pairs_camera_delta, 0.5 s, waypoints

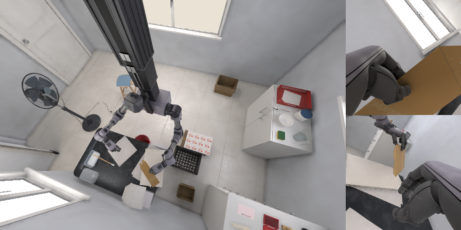R -554 340 1313, 29 55 78, 70 44 -56, 30, tips 15 24 125, 23 70 125, 5 70 125, -11 40 66, -27 38 60. L -211 535 1223, -62 62 47, 60 -1 80, 0, tips 15 -40 123, 21 -52 125, 5 -50 125, -12 -43 56, -28 -40 51. Base. Camera 2296, -6 -39 -92

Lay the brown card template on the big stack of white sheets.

R: position x=+0 y=+0 z=+0 grip=+1 thumb thumb_x=+0 thumb_y=+0 thumb_z=+0 index index_x=+0 index_y=+0 index_z=+0 ring ring_x=+0 ring_y=+0 ring_z=+1 little little_x=+0 little_y=+0 little_z=+0 | L: position x=-22 y=-15 z=+54 rotation rx=+1.7 ry=+12.9 rz=+30.1 grip=+1 thumb thumb_x=+0 thumb_y=-10 thumb_z=-3 index index_x=-1 index_y=+7 index_z=-3 middle middle_x=+0 middle_y=+7 middle_z=-4 ring ring_x=+0 ring_y=+1 ring_z=+0 little little_x=+0 little_y=+0 little_z=+0 | base forward=+0 left=+0 turn_left=+0.0
